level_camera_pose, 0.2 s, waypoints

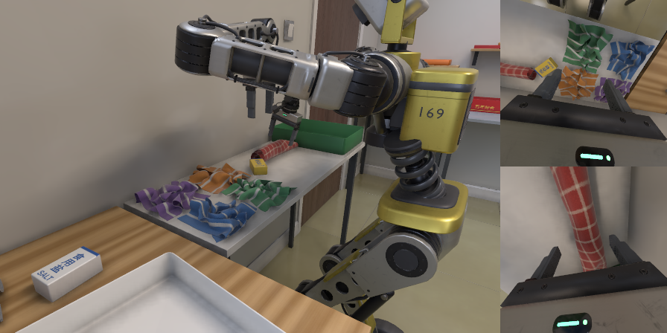R 129 337 1229, -21 97 15, -79 -26 56, 91. L 31 161 868, 0 100 0, -58 0 -82, 79. Base. Camera 413, 0 35 94, 100 -1 0
R532584557479597515421474556091 L508540467500600500442500418079 B500500500

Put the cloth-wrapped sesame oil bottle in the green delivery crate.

R532585558479597515421474556089
